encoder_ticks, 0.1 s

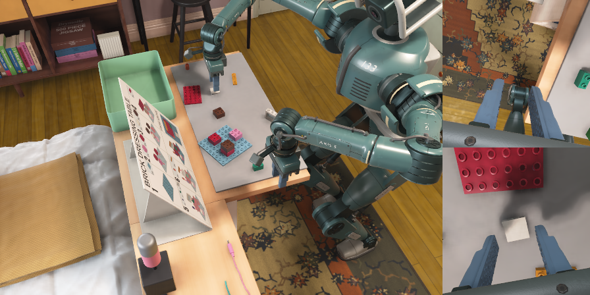R joints 111 50 -115 94 -78 81 -138, 493 -283 48, 0 0 -100, -4 -100 0, 46. L joints 123 48 -117 101 111 -85 49, 460 243 120, 0 0 -100, 4 -100 0, 31. Torso joints 257. Base. Camera 789 862 1028, -17 -64 -75, -96 29 -3
3308,2621,743,3115,1164,2968,475,46,3448,2595,721,3193,3308,1079,2605,31,257,0,0,2048

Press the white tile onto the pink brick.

3292,2622,740,3117,1154,2953,477,46,3448,2595,721,3193,3308,1079,2605,31,257,0,0,2048
